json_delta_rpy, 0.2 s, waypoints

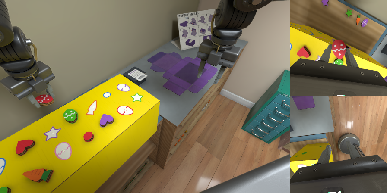R 437 -364 350, 0 0 -100, -81 -59 0, 50. L 544 203 315, 14 12 -98, 65 -76 0, 42. Base. Head -18 47. Camera 127 -24 674, 65 -21 -73, -31 -95 0

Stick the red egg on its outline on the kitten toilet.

{"right": {"position": {"x": -0.6, "y": -0.6, "z": -0.2}, "rotation": {"roll": 0.1, "pitch": 0.0, "yaw": 0.0}}, "left": {"position": {"x": -23.1, "y": -80.8, "z": 0.9}, "rotation": {"roll": -0.5, "pitch": 0.2, "yaw": -2.5}, "grip": 0.34}}
